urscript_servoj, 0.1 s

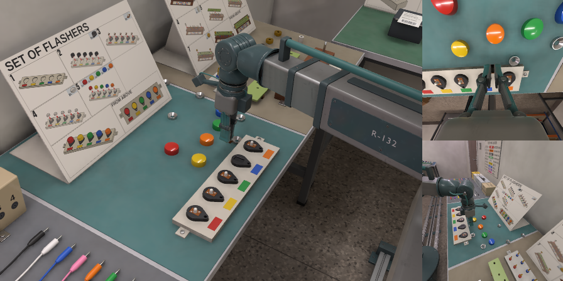R joints 18 85 56 52 0 -85 -16, 591 -171 59, 0 0 -100, -2 -100 0, 6. Torso joints 623. Camera 213 649 771, 35 -69 -63, -86 -50 6
servoj([0.3066, 1.4921, 0.056, 0.052, 0.0018, -1.4906, -0.2824])
rq_move(238)
set_torso([0.623])

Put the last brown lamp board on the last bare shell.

servoj([0.2915, 1.4922, 0.037, 0.033, 0.0017, -1.4907, -0.2761])
rq_move(255)
